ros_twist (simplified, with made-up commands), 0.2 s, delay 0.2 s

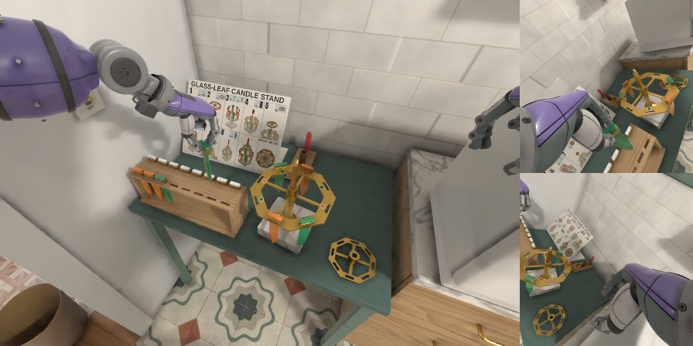R 439 -300 1173, 0 0 -100, 97 25 0, 41, tips 15 19 124, 24 75 125, 6 75 125, -10 40 66. L 525 201 1064, 0 1 -100, -73 68 0, 7, tips 15 -35 124, 24 -58 125, 7 -58 125, -10 -42 57. Base. Camera 122 12 1401, 70 10 -71, 14 -99 0

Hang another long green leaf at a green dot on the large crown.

right_twist: {linear: {x: 0.000, y: 0.000, z: 0.000}, angular: {x: 0.00, y: 0.00, z: 0.00}}
right_gripper: {position: 0.041}
right_thumb: {thumb_x: 0.000, thumb_y: 0.000, thumb_z: 0.000}
right_index: {index_x: 0.000, index_y: 0.000, index_z: 0.000}
right_middle: {middle_x: 0.000, middle_y: 0.000, middle_z: 0.000}
right_ring: {ring_x: 0.000, ring_y: 0.000, ring_z: 0.000}
left_twist: {linear: {x: -0.039, y: -0.203, z: 0.015}, angular: {x: 0.02, y: -0.02, z: -0.69}}
left_gripper: {position: 0.000}
left_thumb: {thumb_x: 0.000, thumb_y: 0.000, thumb_z: 0.000}
left_index: {index_x: 0.000, index_y: 0.000, index_z: 0.000}
left_middle: {middle_x: 0.000, middle_y: 0.000, middle_z: 0.000}
left_ring: {ring_x: 0.000, ring_y: 0.000, ring_z: 0.000}
cmd_vel: {linear: {x: 0.000, y: 0.000}, angular: {z: 0.00}}
